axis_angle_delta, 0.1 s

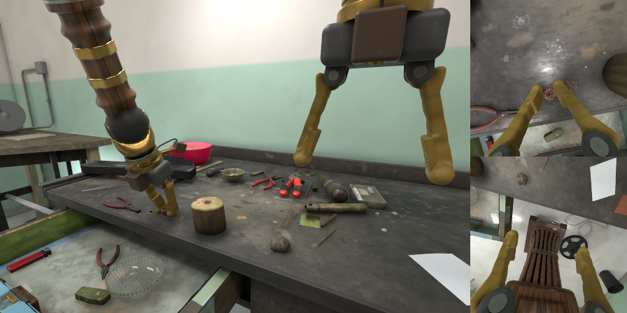R 428 49 199, 0 0 -100, 0 -100 0, 100. L 531 432 18, 36 0 -93, -1 -100 0, 18. Camera 169 45 259, 84 48 -24, 49 -87 -1

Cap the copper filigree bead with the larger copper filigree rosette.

right position: 0.0 0.1 0.0; rotation: -0.32 -0.95 0.01 0.1
left position: -0.2 0.1 0.2; rotation: -0.02 -1.00 -0.01 10.9; gripper: 1.4
